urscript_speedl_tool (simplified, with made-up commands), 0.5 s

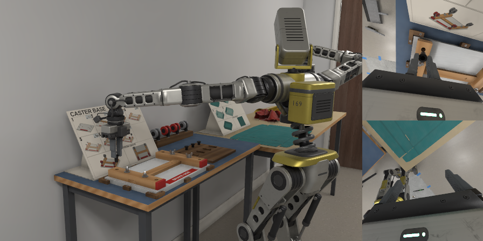R 693 188 1976, 0 100 0, 84 0 54, 110. L -252 396 1325, -1 100 -2, 57 2 82, 20. Base. Camera 506, 0 19 98, 100 0 0

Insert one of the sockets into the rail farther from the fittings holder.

right: speedl(in_tool([0.000, 0.000, 0.000, 0.00, 0.00, 0.00]), a=5)
right: rq_move(0)
left: speedl(in_tool([-0.001, 0.003, 0.066, 0.03, -0.02, 0.00]), a=5)
left: rq_move(255)
set_base([0.000, 0.000, 0.000])
